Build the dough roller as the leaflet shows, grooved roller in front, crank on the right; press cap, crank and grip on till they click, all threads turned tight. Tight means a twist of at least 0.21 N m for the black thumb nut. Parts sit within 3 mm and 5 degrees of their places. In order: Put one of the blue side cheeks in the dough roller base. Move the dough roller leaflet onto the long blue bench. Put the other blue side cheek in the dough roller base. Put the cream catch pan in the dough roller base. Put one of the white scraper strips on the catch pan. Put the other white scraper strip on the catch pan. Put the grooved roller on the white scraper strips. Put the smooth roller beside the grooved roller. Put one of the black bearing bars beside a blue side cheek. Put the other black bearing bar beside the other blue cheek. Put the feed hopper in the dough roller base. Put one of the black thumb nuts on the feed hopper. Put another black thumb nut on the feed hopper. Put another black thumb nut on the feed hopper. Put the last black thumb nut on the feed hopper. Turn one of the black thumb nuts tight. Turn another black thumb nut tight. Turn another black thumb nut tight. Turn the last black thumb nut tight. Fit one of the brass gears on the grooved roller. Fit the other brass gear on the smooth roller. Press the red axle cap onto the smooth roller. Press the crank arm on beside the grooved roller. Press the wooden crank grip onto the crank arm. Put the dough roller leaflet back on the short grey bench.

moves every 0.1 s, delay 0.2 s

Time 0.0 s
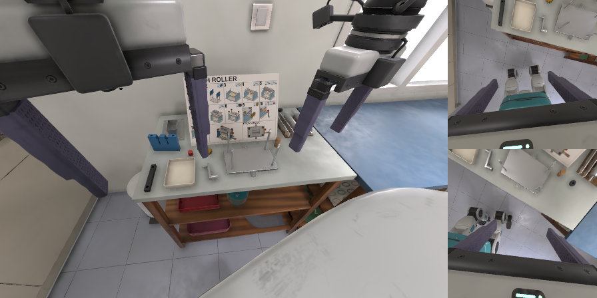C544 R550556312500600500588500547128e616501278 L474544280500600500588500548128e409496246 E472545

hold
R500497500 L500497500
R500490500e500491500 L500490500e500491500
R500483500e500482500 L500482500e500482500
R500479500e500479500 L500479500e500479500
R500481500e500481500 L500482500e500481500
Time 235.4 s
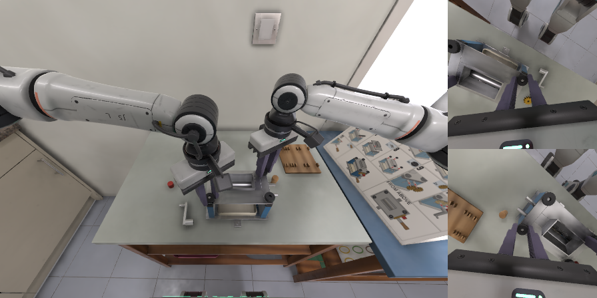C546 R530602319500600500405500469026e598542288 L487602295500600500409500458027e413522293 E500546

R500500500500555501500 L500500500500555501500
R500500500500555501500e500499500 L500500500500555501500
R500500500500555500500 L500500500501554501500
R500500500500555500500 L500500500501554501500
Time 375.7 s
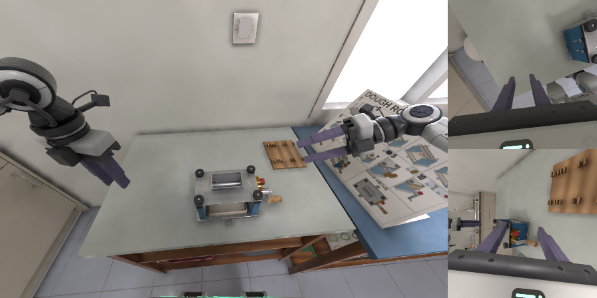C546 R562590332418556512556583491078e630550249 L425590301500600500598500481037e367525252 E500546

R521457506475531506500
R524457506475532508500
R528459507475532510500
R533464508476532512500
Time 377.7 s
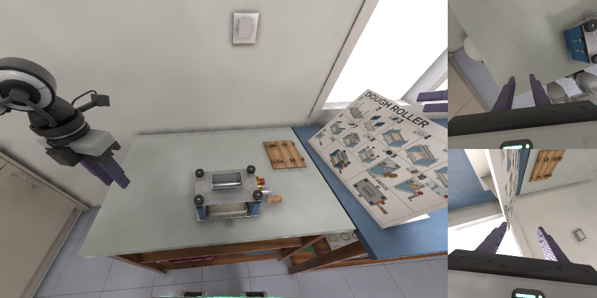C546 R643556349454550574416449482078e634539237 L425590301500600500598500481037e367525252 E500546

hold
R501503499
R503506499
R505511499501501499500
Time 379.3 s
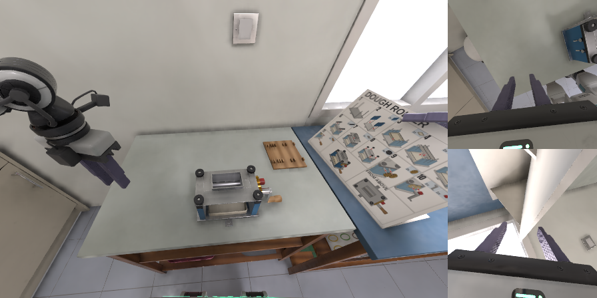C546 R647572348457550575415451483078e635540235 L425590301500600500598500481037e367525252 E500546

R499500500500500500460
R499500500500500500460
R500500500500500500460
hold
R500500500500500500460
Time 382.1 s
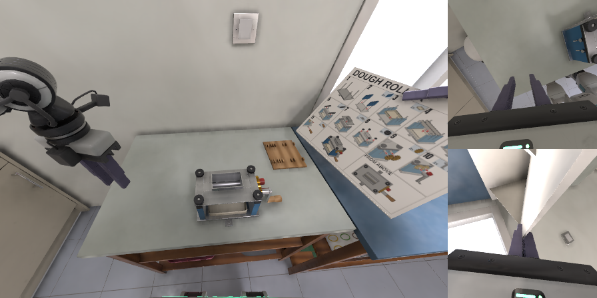C546 R625552353442549565420448469003e632540245 L425590301500600500598500481037e367525252 E500546

R461499504500487500500
R461498504500488501500e493501517
R461497503501488502500e493500518
R462498503500487501500e490500519
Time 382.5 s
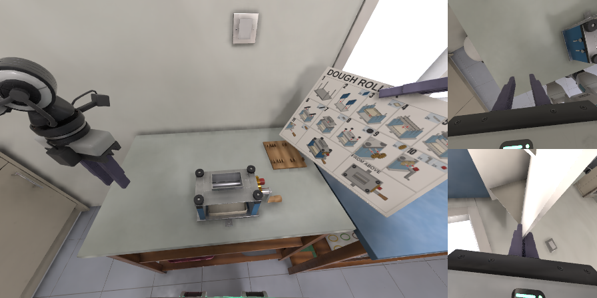C546 R608552354431550552428448454003e629541253 L425590301500600500598500481037e367525252 E500546

R462499503500487501500
R462498504500488501500
R462498503500488500500
R462498503500488500500
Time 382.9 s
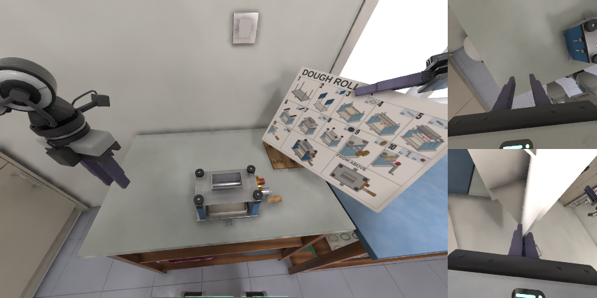C546 R591551356421549538439448440003e624541262 L425590301500600500598500481037e367525252 E500546

R462498503500488501500
R463499503499487501500
R463499503499487500500
R463498503500488500500
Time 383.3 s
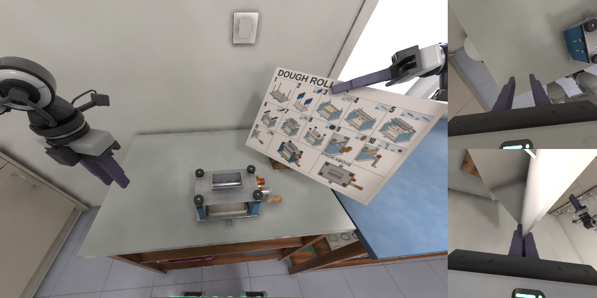C546 R574550357415549522452448429003e616540274 L425590301500600500598500481037e367525252 E500546

R464498503500489500500
R468498503500490500500
R476499502500492501500
R485499501500495501500
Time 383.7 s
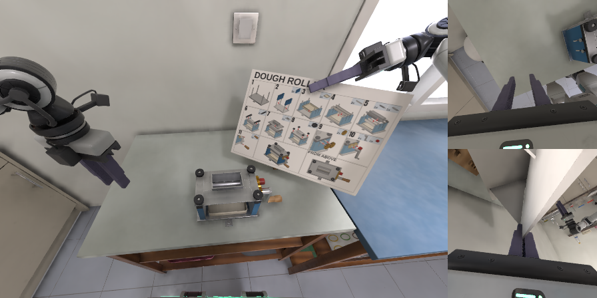C546 R558550358413549505466448422003e604538285 L425590301500600500598500481037e367525252 E500546

R494499500
hold
R500499499499500500500
hold
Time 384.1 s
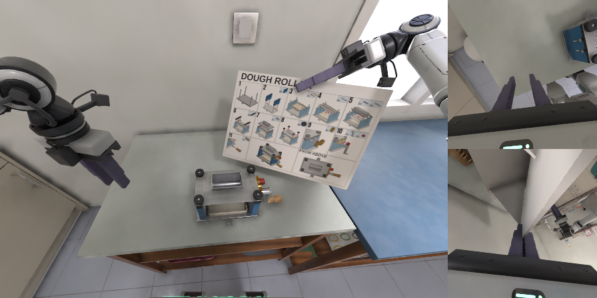C546 R552550359413549500471448419003e600537287 L425590301500600500598500481037e367525252 E500546

hold
R500499500
B500500508
B500500522
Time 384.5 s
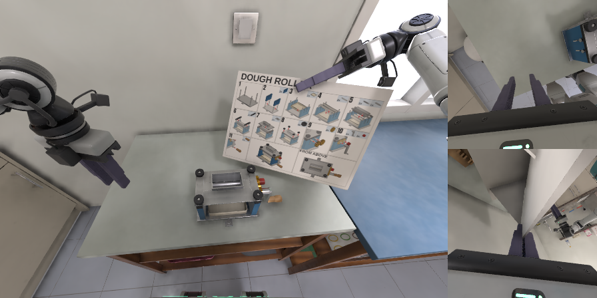C546 R552550359413549499471448420003e600537287 L425590301500600500598500481037e367525252 E500546

R498499500 B500500538
B500500551
R498499500 L499500499 B500500561
L499500499 B500500566
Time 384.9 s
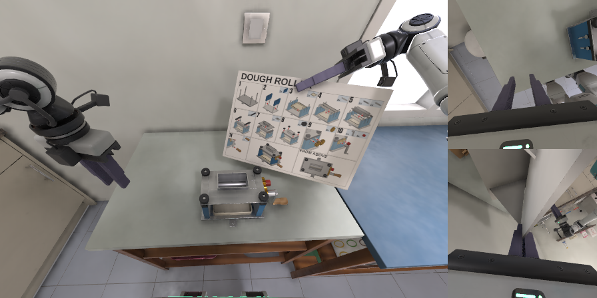C546 R552550359413549499471448420003e598536290 L425590301500600500598500481037e366525249 E500546

B500500568
B500500566
B500500560
B500500550
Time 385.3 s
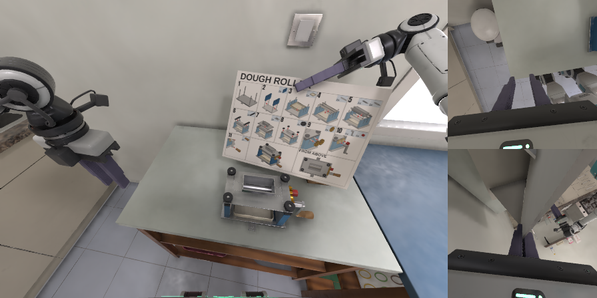C546 R551550359413549499472448420003e598536290 L425590300500600500598500481037e366525248 E500546

B500500538
B500500524
R502500499 L501500500
R503500499
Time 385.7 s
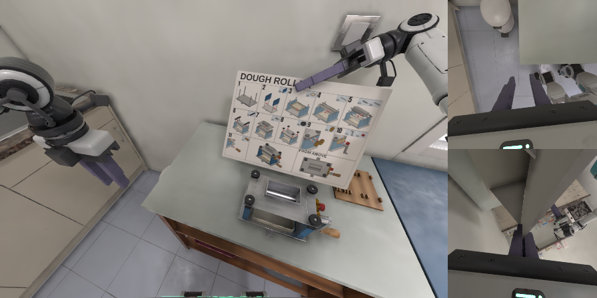C546 R551550359413549499471448420003e599536288 L425590300500600500598500481037e367526251 E500546

hold
L500500500
hold
hold
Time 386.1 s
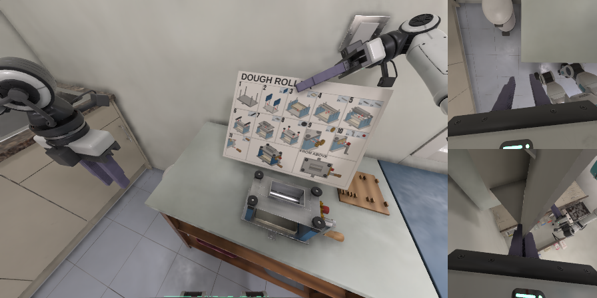C546 R552550359413549499471448420003e600537287 L425590300500600500598500481037e367525252 E500546

hold
R498503500
R496507501
R494513502500500500500
R491519503
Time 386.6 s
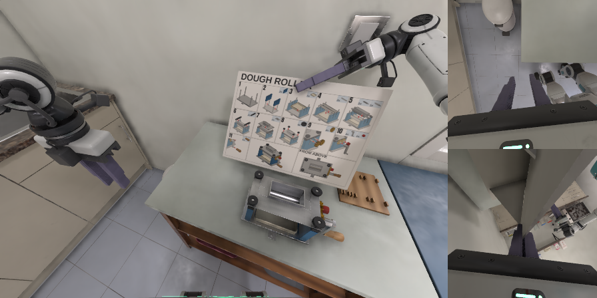C546 R551551359413549499471448420003e600538287 L425590301500600500598500481037e367525252 E500546

R491521503500501500500
R493521502
R497520501500500500500
R498519501
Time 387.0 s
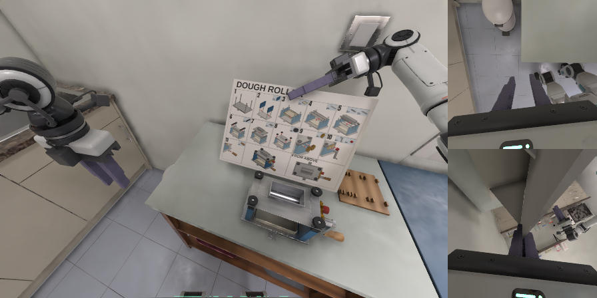C546 R548559360413549501471449419003e601543286 L425590300500600500598500481037e367525252 E500546

R499517500
R500515500
R500511500
R500507500
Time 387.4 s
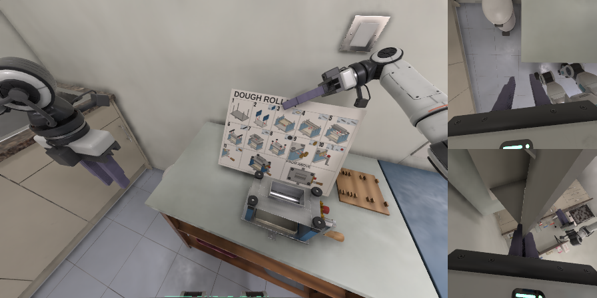C546 R547568361413549501471449419003e600547286 L425590301500600500598500481037e367525252 E500546

R500505499
R500504499
R500503500
hold
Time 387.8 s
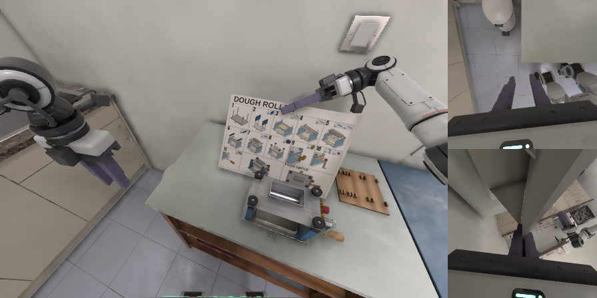C546 R547572361413549501471449419003e601549286 L425590301500600500598500481037e367525252 E500546

R500501499
hold
hold
hold
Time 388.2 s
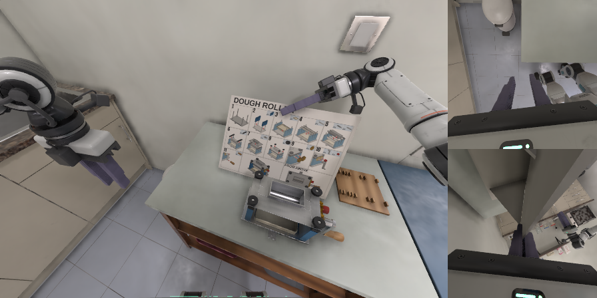C546 R547572361413550501470450419003e601549286 L425590301500600500598500481037e367525252 E500546

R500501500500500500540
R500501500500500500540
R500501500499500501540
R500501500499500501540
R500501500500500500540
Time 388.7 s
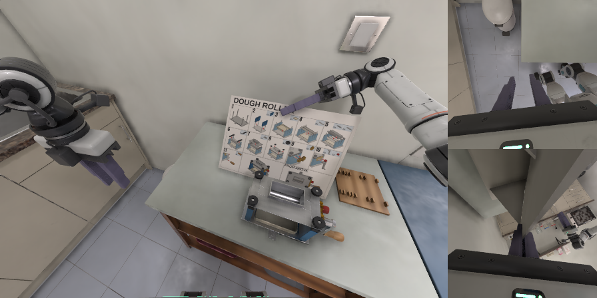C546 R547572361413550501470450419003e601549286 L425590301500600500598500481037e367525252 E500546

R500500500500500500540
R500499500500500500535
hold
hold
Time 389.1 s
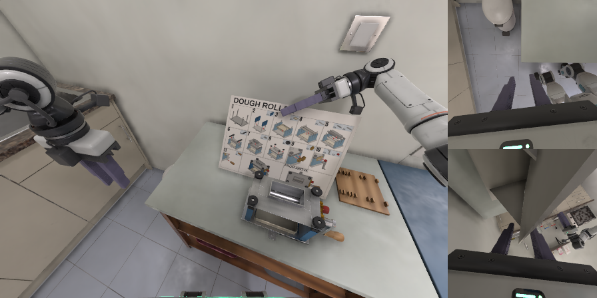C546 R547572361413549501470449419043e601549286 L425590301500600500598500481037e367525252 E500546

R500500500
hold
hold
R501498500
R502495500
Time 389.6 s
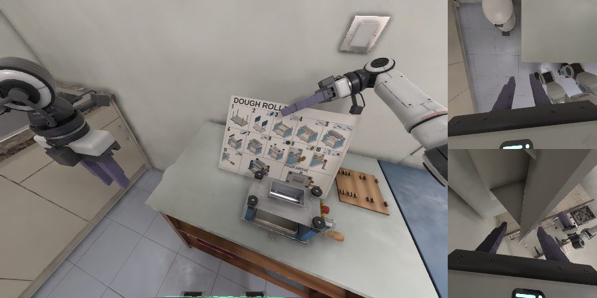C546 R547572361413549501470449419078e601549286 L425590301500600500598500481037e367525252 E500546

R504489499
R507482498
R509477497
R509474496
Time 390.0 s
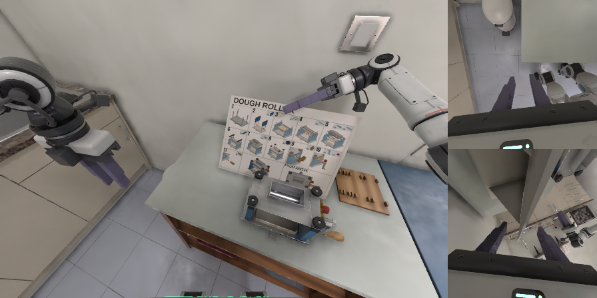C546 R549567360413549501470449419078e601547286 L425590301500600500598500481037e367525252 E500546

R508474490
R508476481e520495486
R509481471500499500500e528499477
R510487462501498498500
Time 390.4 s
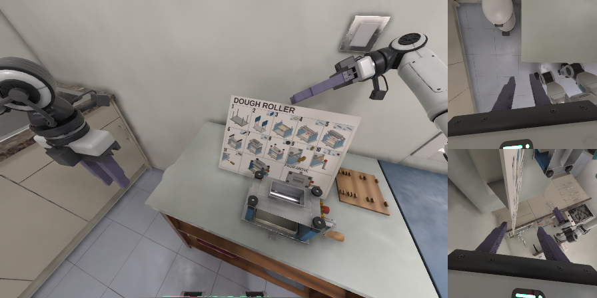C546 R553556356413550501470450419078e606543283 L425590301500600500598500481037e367525252 E500546

R513496455502495495500
R518504451504492491500
R522509450506489487500
R525512449506488485500
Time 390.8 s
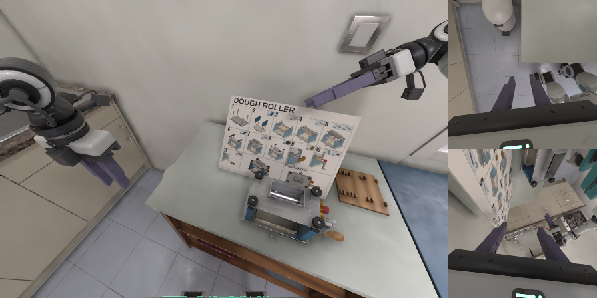C546 R559554337418557498471455415078e620544269 L425590301500600500598500481037e367525252 E500546

R525513449506488485500
R524512452506487486500
R520510461504489488500
R514507473503493491500
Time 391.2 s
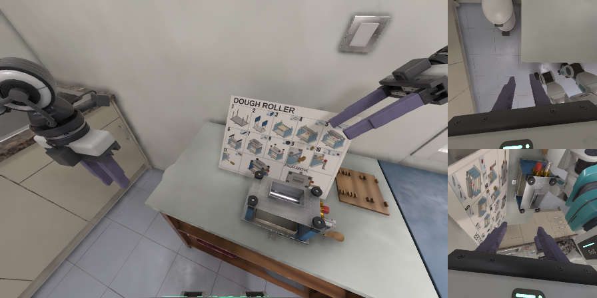C546 R570559315434574491479470407078e629542254 L425590301500600500598500481037e367525252 E500546

R508504485502496495500
hold
R501501499499499500500
hold
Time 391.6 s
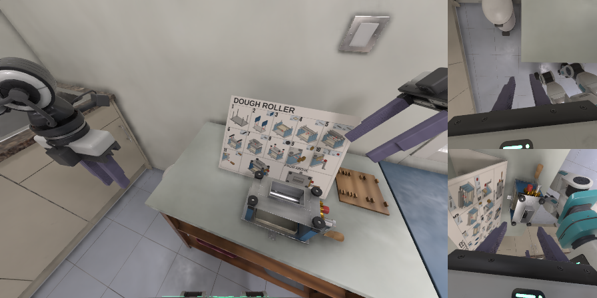C546 R574561307441580490483475405078e631541249 L425590301500600500598500481037e367525252 E500546

hold
hold
hold
hold
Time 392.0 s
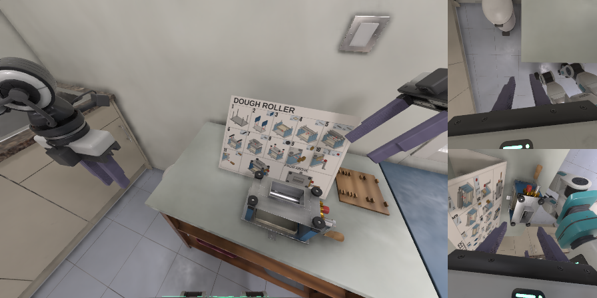C546 R574561307441580489483474405078e631541249 L425590301500600500598500481037e367525252 E500546

hold
hold
hold
hold
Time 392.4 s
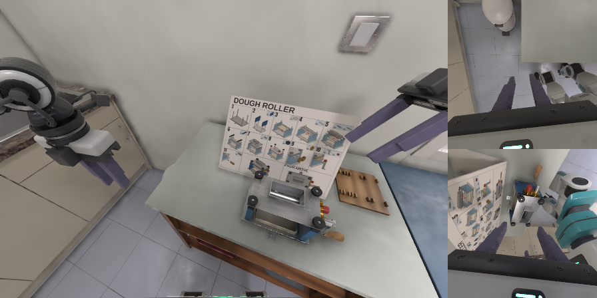C546 R574561307441580489483474405078e631541249 L425590301500600500598500481037e367525252 E500546

hold
hold
hold
hold
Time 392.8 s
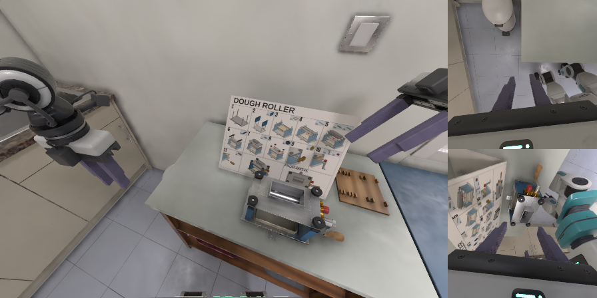C546 R574561307441580489483474405078e631541249 L425590301500600500598500481037e367525252 E500546

done
